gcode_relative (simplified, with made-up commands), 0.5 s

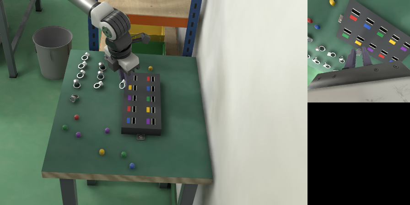R 765 19 877, 18 10 -98, 50 -87 0, 19. Camera 577 -927 1701, 21 69 -69, 97 -22 8

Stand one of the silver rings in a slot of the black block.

G91 G1 X76.2 Y31.9 Z2.3 A15.7 B-26.2 C-32.7 S18.2
